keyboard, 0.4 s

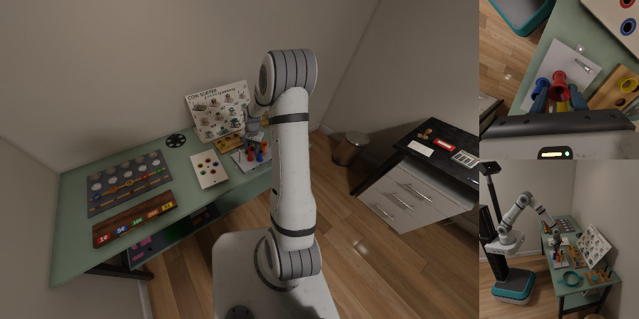R 62 635 596, 2 100 2, -92 1 39, 42. Base. Camera 748, 0 77 64, 100 0 0

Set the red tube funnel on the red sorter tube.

> r9 s1 i7 l7 x8
